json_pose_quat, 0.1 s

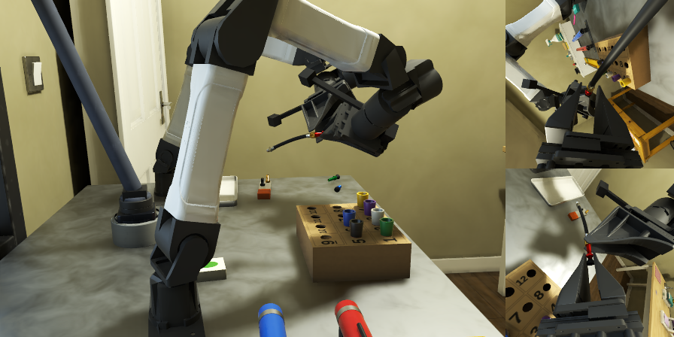R 368 -37 193, -6 87 -50, 50 45 73, 13. L 357 -6 187, -23 -91 -34, 58 16 -80, 27. Camera 65 -876 340, 18 95 -24, 98 -19 -3
{"right": {"position": [0.368, -0.037, 0.193], "rotation": [0.154, -0.213, -0.839, -0.477], "gripper": 0.013}, "left": {"position": [0.357, -0.006, 0.187], "rotation": [0.084, 0.318, 0.755, -0.567], "gripper": 0.027}}

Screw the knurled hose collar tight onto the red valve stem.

{"right": {"rotation": [0.154, -0.213, -0.839, -0.476], "gripper": 0.002}, "left": {"position": [0.357, -0.005, 0.187], "rotation": [0.075, 0.310, 0.751, -0.579]}}
